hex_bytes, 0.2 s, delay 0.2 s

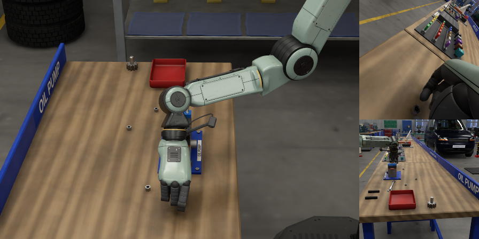R -11 1031 1163, 0 100 0, -4 0 -100, 18, tips 22 30 129, 23 82 130, 8 53 89, -13 48 79. Base. Camera 1859, -1 56 83, 100 2 0

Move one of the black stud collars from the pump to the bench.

805806604800800800DF58008008008008008008028007FF8008027FD800800800
